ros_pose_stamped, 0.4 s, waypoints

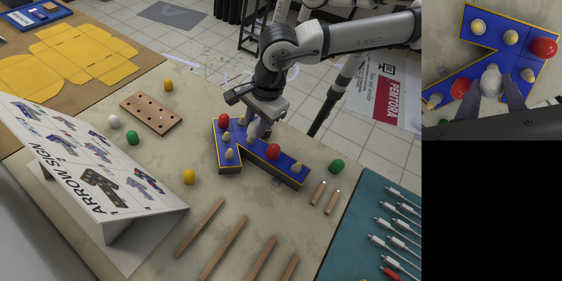R 602 61 103, -1 0 -100, -25 -97 0, 33. Base. Camera 977 205 548, -48 -36 -80, -64 77 4
pose: {position: {x: 0.6024, y: 0.0612, z: 0.1025}, orientation: {x: 0.992, y: -0.124, z: -0.002, w: 0.001}}
gripper: {position: 0.0327}
base: {forward: 0.0000, left: 0.0000, turn_left: 0.000}

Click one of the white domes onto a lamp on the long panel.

pose: {position: {x: 0.6024, y: 0.0612, z: 0.0825}, orientation: {x: 0.992, y: -0.129, z: -0.002, w: 0.000}}
gripper: {position: 0.0218}
base: {forward: -0.0002, left: 0.0000, turn_left: 0.000}
